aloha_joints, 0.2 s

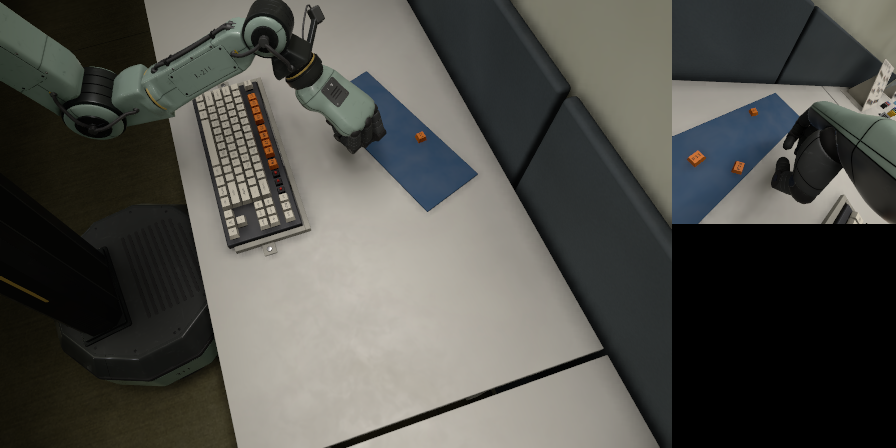R joints 22 17 100 -19 -85 38, 619 -262 863, 8 6 -100, 48 -88 -2, 6, tips 22 38 129, 24 75 130, 8 52 89, -13 48 80. Torso joints 632. Camera 370 -762 1620, 16 41 -90, 89 -46 -5
[0.378, 0.305, 1.738, -0.324, -1.489, 0.662, 0.05, 0.022, 0.038, 0.129, 0.024, 0.075, 0.130, 0.008, 0.052, 0.089, -0.013, 0.048, 0.080, 0.632]

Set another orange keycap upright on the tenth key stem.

[0.317, 0.433, 1.530, -0.464, -1.506, 0.974, 0.05, 0.022, 0.038, 0.129, 0.023, 0.075, 0.131, 0.008, 0.052, 0.090, -0.013, 0.048, 0.079, 0.632]
